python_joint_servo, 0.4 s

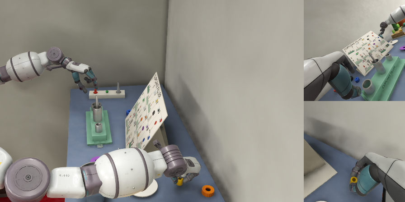R joints 69 28 -45 47 75 -51 -3, 938 -251 48, -6 39 -92, 99 16 0, 18, tips 22 36 153, 34 76 154, 9 75 154. L joints 21 47 5 98 86 -54 -41, 692 438 160, 37 -27 -89, -72 52 -46, 32, tips 21 -22 153, 22 -94 155, 9 -54 93. Torso joints 540. Base. Camera 491 -1195 914, 28 84 -45, 95 -31 3
right.servo_j([1.203, 0.485, -0.790, 0.828, 1.311, -0.883, -0.045])
right.gripper.move(0.018)
right.move_thumb(0.022, 0.036, 0.153)
right.move_index(0.034, 0.076, 0.154)
right.move_middle(0.009, 0.075, 0.154)
left.servo_j([0.372, 0.822, 0.092, 1.705, 1.501, -0.941, -0.711])
left.gripper.move(0.032)
left.move_thumb(0.021, -0.022, 0.153)
left.move_index(0.022, -0.094, 0.155)
left.move_middle(0.009, -0.054, 0.093)
torso.move(0.540)
base.move(0.000, 0.000, 0.000)

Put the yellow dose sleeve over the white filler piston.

right.servo_j([1.154, 0.643, -0.789, 1.201, 1.238, -0.982, 0.211])
right.gripper.move(0.002)
right.move_thumb(0.022, 0.045, 0.151)
right.move_index(0.033, 0.072, 0.154)
right.move_middle(0.009, 0.071, 0.153)
left.servo_j([0.373, 0.822, 0.091, 1.703, 1.501, -0.941, -0.712])
left.move_index(0.022, -0.093, 0.155)
left.move_middle(0.009, -0.054, 0.092)
